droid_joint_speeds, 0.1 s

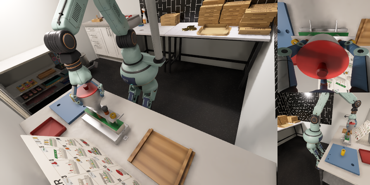R joints -19 16 98 -3 58 -40, 448 154 1038, 0 0 -100, 49 87 0, 96, tips 0 -57 147, 45 26 146, -50 29 146. Torso joints 271. Base. Camera 633 653 1397, -54 -53 -65, -58 79 -17

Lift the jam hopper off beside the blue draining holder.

[0.00, -0.04, -0.04, 0.00, 0.08, 0.00, 0.43, 0.000, 0.000, 0.000, 0.000, 0.000, 0.000, 0.000, 0.000, 0.000, 0.000, 0.000, 0.000, 0.00]
